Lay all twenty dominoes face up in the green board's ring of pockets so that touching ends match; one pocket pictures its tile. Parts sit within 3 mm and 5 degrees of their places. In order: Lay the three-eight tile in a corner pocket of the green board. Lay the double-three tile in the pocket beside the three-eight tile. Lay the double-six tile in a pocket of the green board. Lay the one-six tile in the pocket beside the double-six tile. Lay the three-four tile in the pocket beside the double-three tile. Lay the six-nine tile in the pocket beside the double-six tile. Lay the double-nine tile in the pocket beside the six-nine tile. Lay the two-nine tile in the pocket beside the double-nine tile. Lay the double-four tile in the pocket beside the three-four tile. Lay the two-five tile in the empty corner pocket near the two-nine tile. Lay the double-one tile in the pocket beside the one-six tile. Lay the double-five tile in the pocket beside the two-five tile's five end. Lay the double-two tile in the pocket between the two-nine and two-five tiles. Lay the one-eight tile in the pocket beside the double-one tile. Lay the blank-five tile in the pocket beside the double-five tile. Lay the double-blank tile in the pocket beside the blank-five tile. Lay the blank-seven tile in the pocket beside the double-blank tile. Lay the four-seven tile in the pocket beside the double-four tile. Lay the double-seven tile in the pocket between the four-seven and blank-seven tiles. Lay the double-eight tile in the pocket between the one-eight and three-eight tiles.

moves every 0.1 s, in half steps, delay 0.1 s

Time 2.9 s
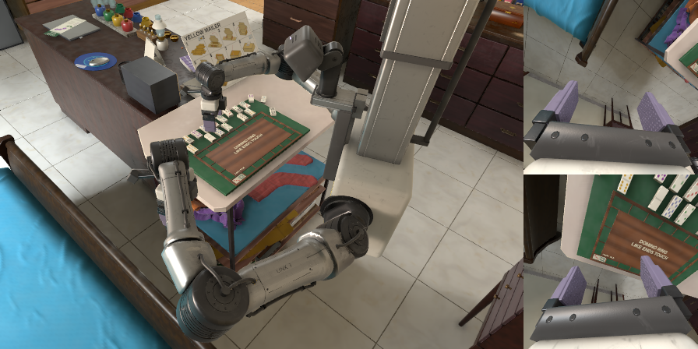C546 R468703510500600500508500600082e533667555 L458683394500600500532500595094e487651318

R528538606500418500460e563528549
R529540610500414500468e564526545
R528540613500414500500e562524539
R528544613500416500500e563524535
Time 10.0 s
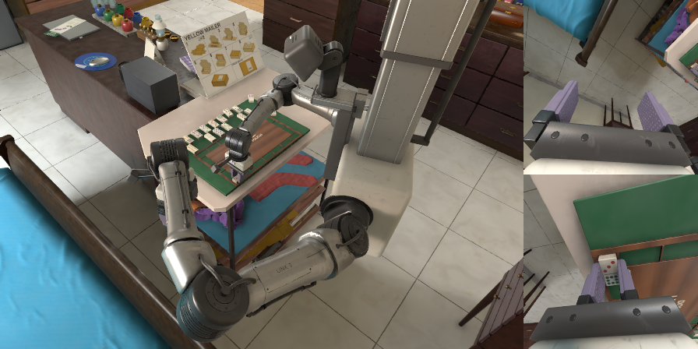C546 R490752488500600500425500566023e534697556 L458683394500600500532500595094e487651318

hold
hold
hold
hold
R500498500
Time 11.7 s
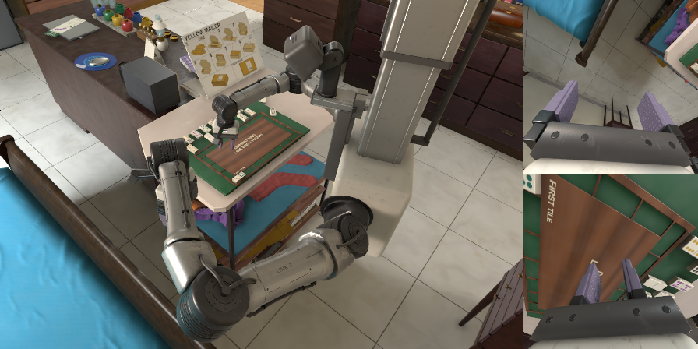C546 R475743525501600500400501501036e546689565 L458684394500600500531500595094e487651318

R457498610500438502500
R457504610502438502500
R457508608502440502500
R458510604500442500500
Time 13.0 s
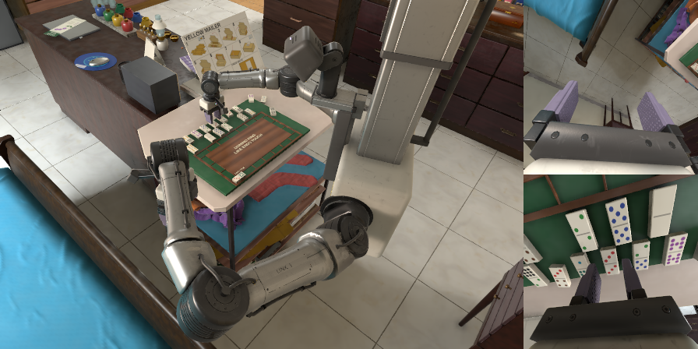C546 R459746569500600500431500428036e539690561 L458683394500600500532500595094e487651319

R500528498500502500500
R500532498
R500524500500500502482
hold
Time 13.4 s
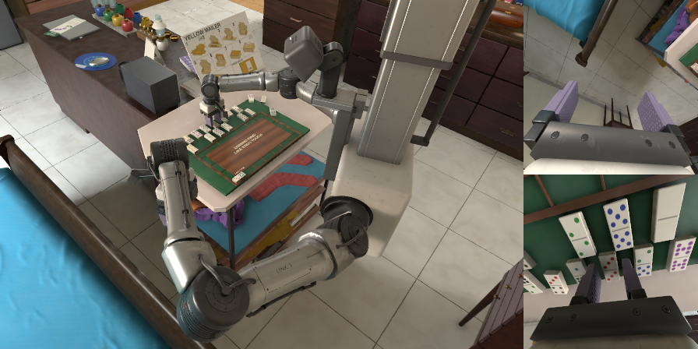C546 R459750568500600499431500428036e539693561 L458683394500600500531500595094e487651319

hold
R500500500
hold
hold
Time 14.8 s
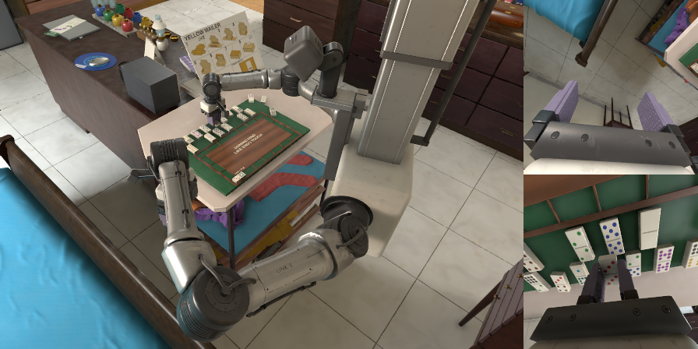C546 R461745561499600500431500428023e542690563 L458683394500600500532500595094e487651319

R533492382e507496505
R533496376500498500500e500498500
R533498376e490500494
R533498376498498498500e478498486
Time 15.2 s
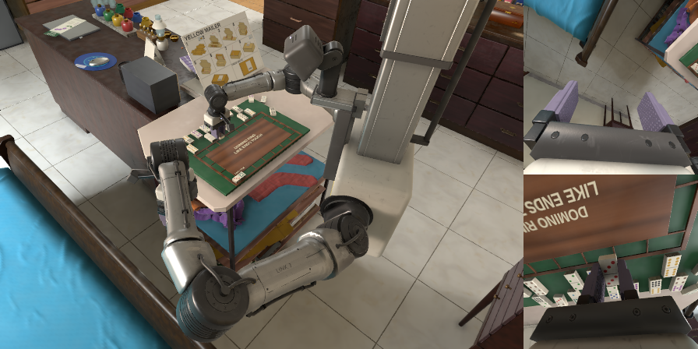C546 R468743533500600501432500427023e543689564 L458683394500600500531500595094e487651318

R533504376498498498500
R533508376
R532512380500498500500
R526514400
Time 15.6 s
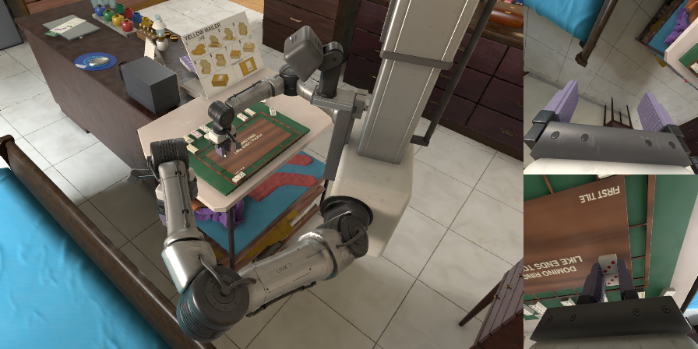C546 R475744507500600500433500426023e536690559 L458683394500600500532500595094e487651319

R522516423500498498500
R514514452
R506512474
R502508489
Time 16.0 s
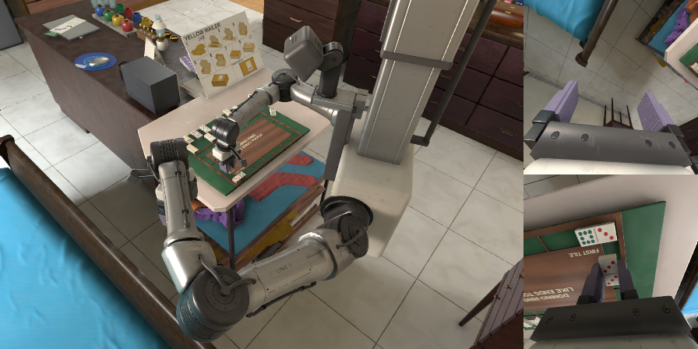C546 R479747493500600500434501425023e531693555 L458683394500600500532500595094e487651319

hold
R500500500
hold
R500502500
R500510502
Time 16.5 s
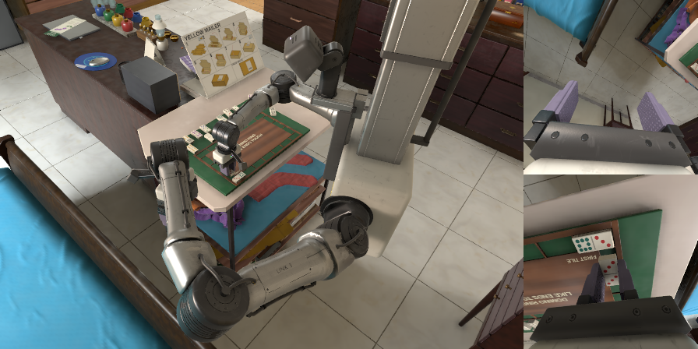C546 R479748492500600500434501425023e531693554 L458683394500600500532500595094e487651319

R500518502
R500520500
R500518500
R500512500
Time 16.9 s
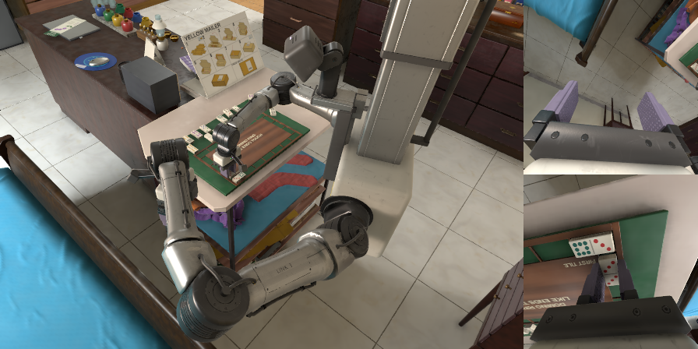C546 R479751492501600500434501425023e531695554 L458683394500600500531500595094e487651319

hold
hold
R500500500500500500513
hold
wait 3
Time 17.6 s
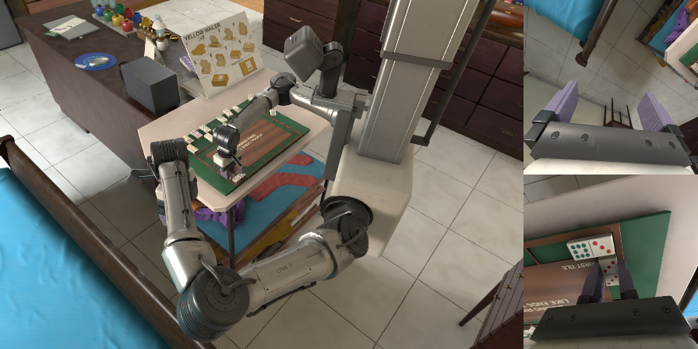C546 R479752492500600500434500425025e531695554 L458683394500600500532500595094e487651319

hold
R500498500
R500486500
R498474502e501480504
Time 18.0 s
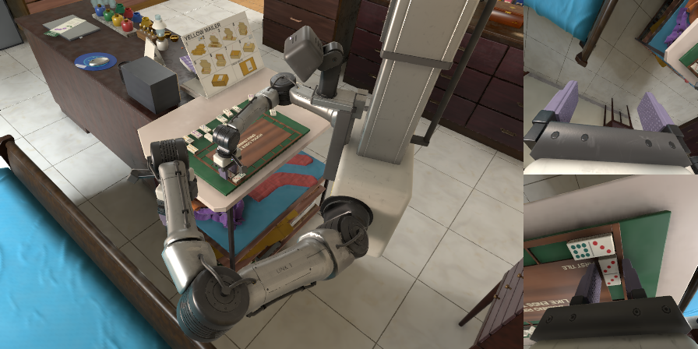C546 R480751492500600500434500425036e531695554 L458683394500600500532500595094e487651319

R486468511
R471472525
R449476545
R430480561
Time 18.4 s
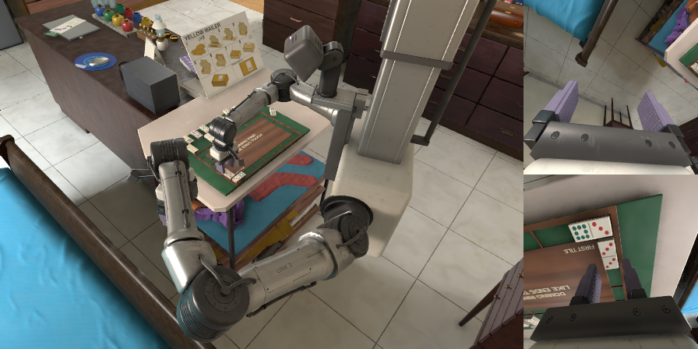C546 R474745497500600500434500425036e531691555 L458683394500600500532500595094e487651319

R414484575
R408490581
R404496583500498502500e471492474
R408500581e463492465
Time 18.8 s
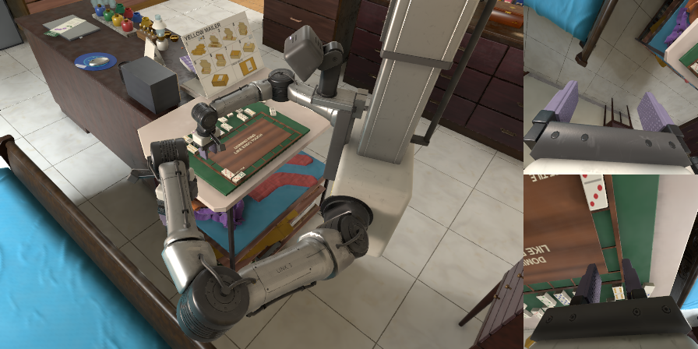C546 R457743512501600500434500425036e529690552 L458683394500600500531500595094e487651318

R421506567
R440514551
R462518533
R480516519
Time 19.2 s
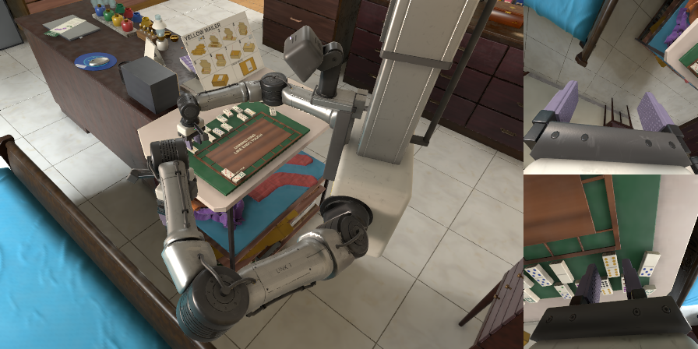C546 R442744525500600500434500425036e522690545 L458683394500600500532500595094e487651319

R492510508
hold
R500502498500500500500
hold
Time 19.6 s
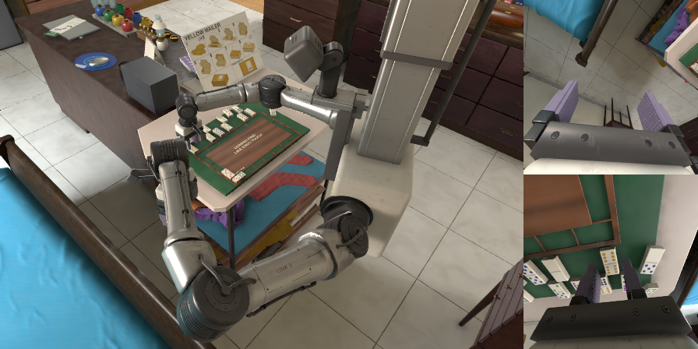C546 R440746527500600500434500425036e520691543 L458683394500600500532500595094e487651319

R500504500
R500514500
R500526502
R500528500
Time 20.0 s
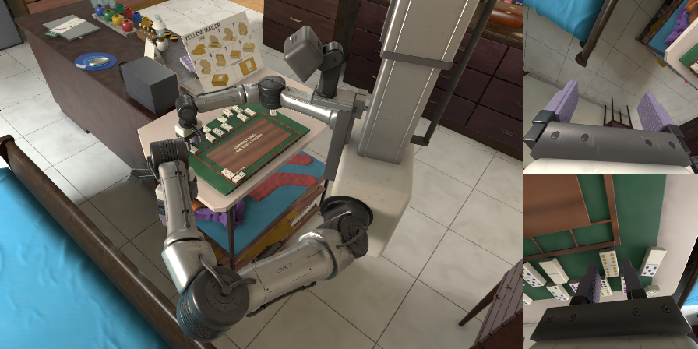C546 R440749527500600500434500425036e520693542 L458683394500600500532500595094e487651319

R500522500500500500482
R500512500
hold
hold
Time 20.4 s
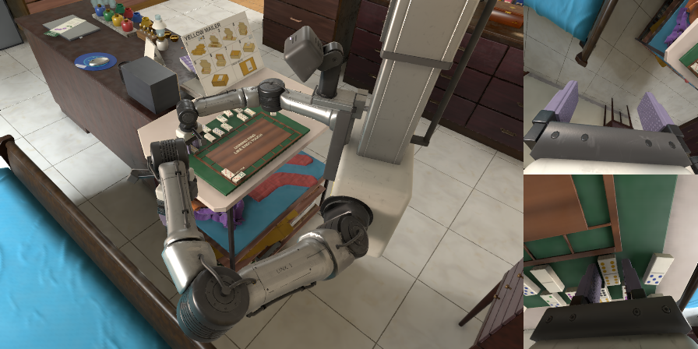C546 R440752526500600500434500425026e520695542 L458683394500600500531500595094e487651319

hold
hold
R500498500
R500486500
R502472502
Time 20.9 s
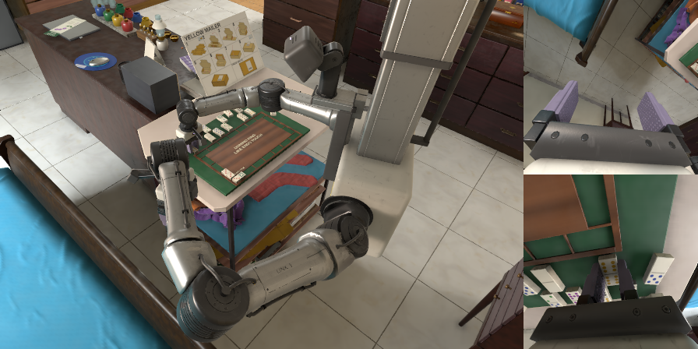C546 R440752526500600500434500425023e520695542 L458683394500600500532500595094e487651319

R515468503500506500500
R532474505500516500500
R562482511500530500500e550484556
R587486515500540500500e567482571
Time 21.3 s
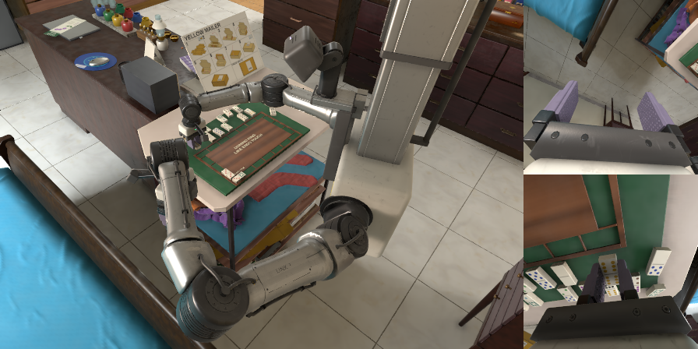C546 R445746527500600500428500430023e523692546 L458683394500600500532500595094e487651319

R604490517500548498500
R615492519500552498500
R617492519498554498500
R619494518498556498500
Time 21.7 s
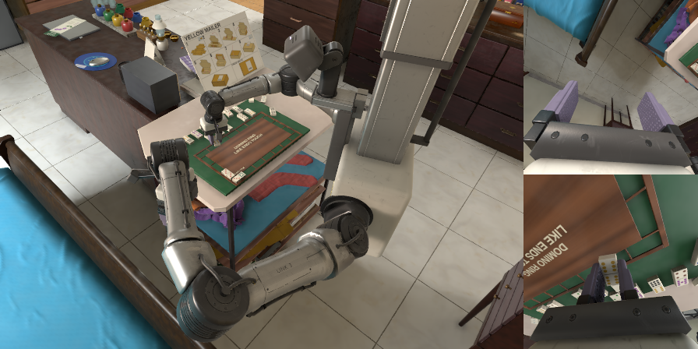C546 R470743531499600500407500464023e545689565 L458683394500600500532500595094e487651318

R617498519500556498500
R617498519500554498500
R617500519500554498500e607492539
R619504518500556498500e612490534
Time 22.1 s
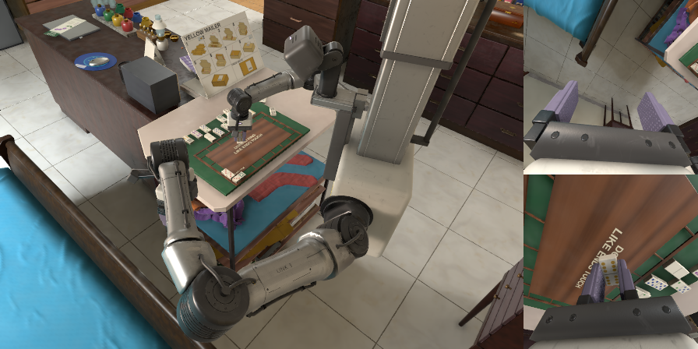C546 R492743535500600500400500498023e561689573 L458683394500600500532500595094e487651318

R619506518500556500500
R619508518500554498500
R617510517500554498500
R613514517500552498500
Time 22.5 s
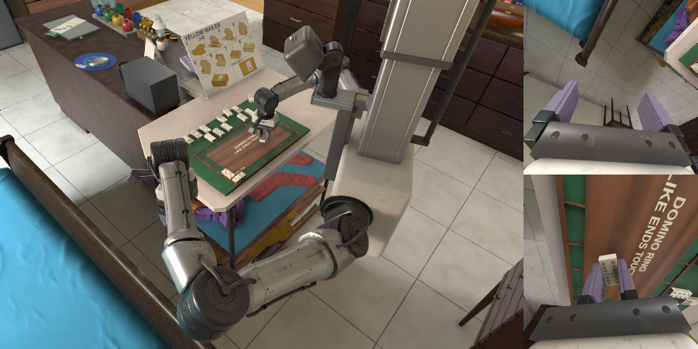C546 R520744539500600500409500542023e591688578 L458683394500600500532500595094e487651318

R596514515500544500500
R573512512500534500500
R545512508500522498500
R524510505500512498500
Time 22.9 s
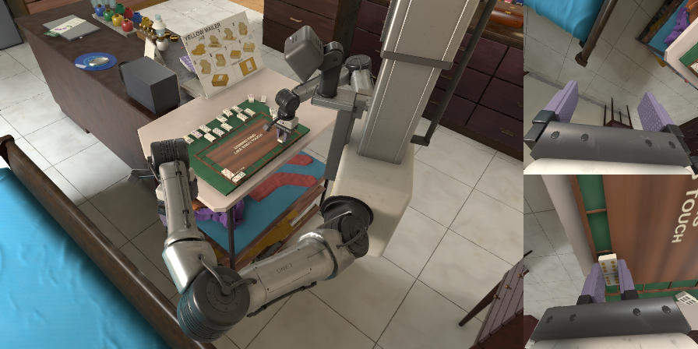C546 R536747542500600500423500564023e608687577 L459683394500600500532500595094e487651318

R509506502500506500500
hold
hold
hold
R500508498
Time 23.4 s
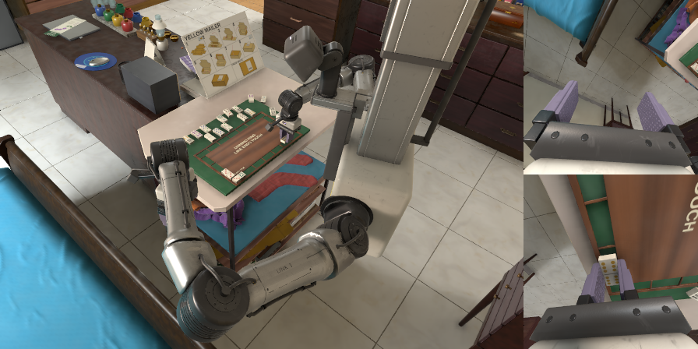C546 R538748542500600500425500566023e609686577 L458683394500600500531500595094e487651318

R500518498
R500522500
R500518500
R500510500
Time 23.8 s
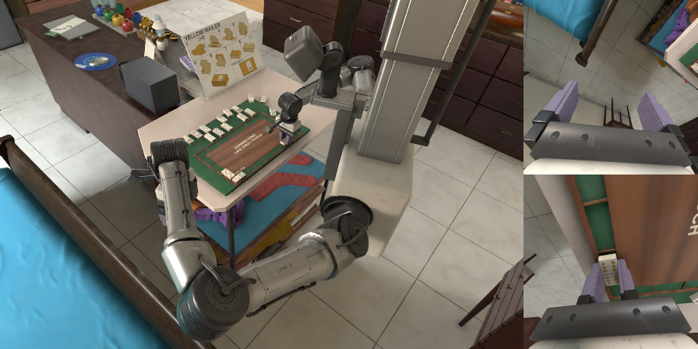C546 R537751542500600500425500566023e609687577 L458683394500600500532500595094e487651319

hold
hold
R500500500500500500513
hold
hold
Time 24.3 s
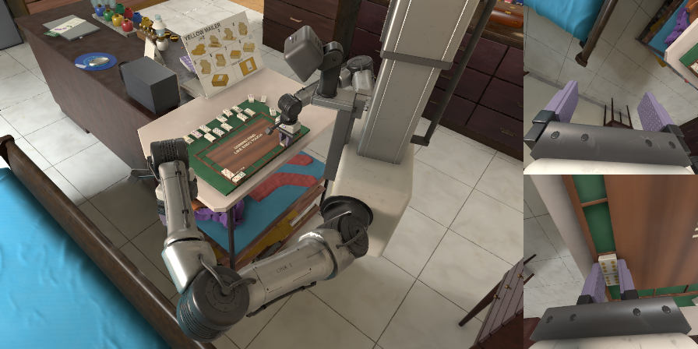C546 R537752542500600500425500566023e608687577 L458683394500600500532500595094e487651319

hold
hold
hold
R500498500
R500486500
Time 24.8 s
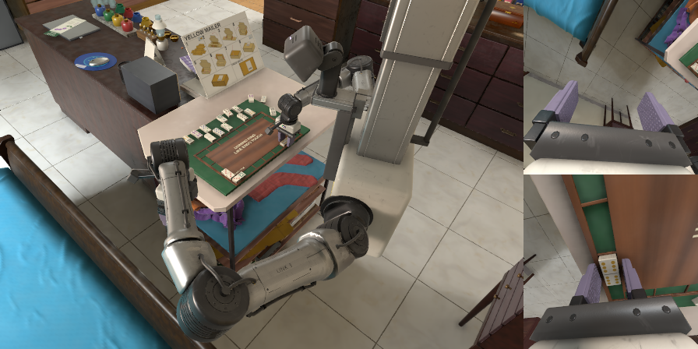C546 R537752541500600500425500566036e608687577 L458683394500600500532500595094e487651319

R498474502500502500500
R489470515500512500500
R478474530500526500500
R461478552500546500500
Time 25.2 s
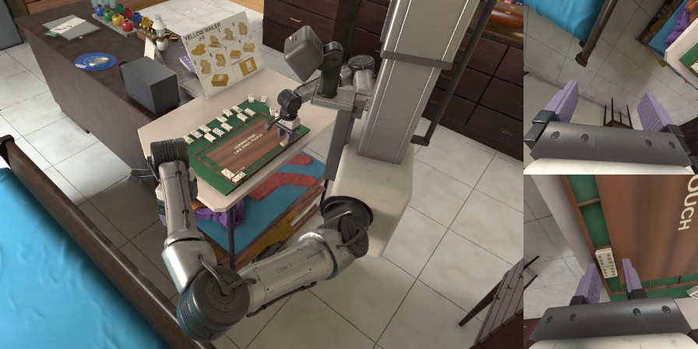C546 R535746545500600500431500573036e609686577 L459683394500600500532500595094e487651319

R442482571500564500500
R431486585500576500500
R427490595500584500500e452496507
R424492599500588500500
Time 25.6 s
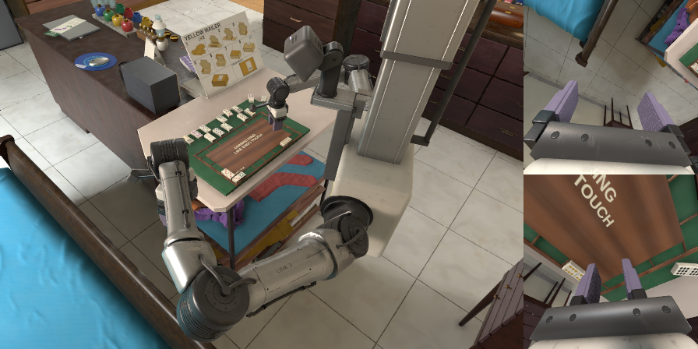C546 R524743559500600500470500595036e604687578 L458683394500600500531500595094e487651319

R422494600500588502500
R423500595502588502500
R429506592502584500500
R440512577502570500500
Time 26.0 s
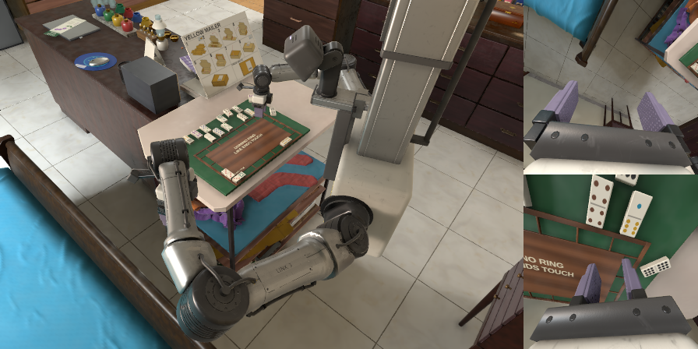C546 R508743580500600500534500594036e591687578 L458683394500600500532500595094e487651319

R452514560502554500500
R470514540500536502500
R484514522500520502500
R494510510502508500500
